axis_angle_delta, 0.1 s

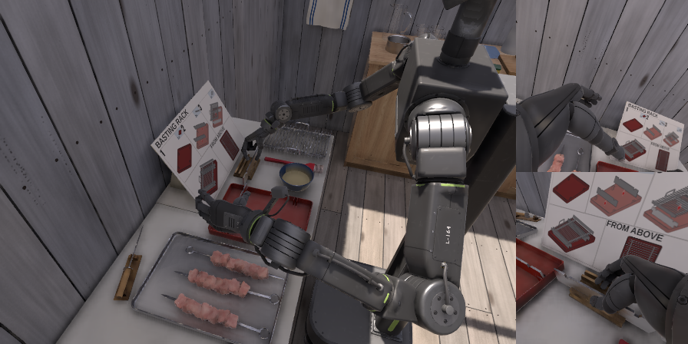R 557 -84 59, -13 52 -84, 99 14 -6, 20, tips 13 23 104, 20 56 106, 5 56 105, -8 34 55, -18 33 50. L 470 372 343, 41 -83 -37, -91 -40 -10, 81, tips 13 10 103, 18 -89 104, 3 -90 105, -11 -90 102, -24 -88 86. Base. Camera 260 815 858, 21 -70 -68, -95 -30 1

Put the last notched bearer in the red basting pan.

right position: 0.0 0.0 -1.4; rotation: -0.55 -0.57 -0.60 0.2; thumb: 0.0 0.0 0.0; index: 0.0 0.0 0.0; middle: 0.0 0.0 0.0; ring: 0.0 0.0 0.0; little: 0.0 0.0 0.0
left position: 0.0 0.0 0.0; rotation: 0.50 -0.73 -0.47 0.1; thumb: 0.0 0.0 0.0
base: 0.0 0.0 0.0
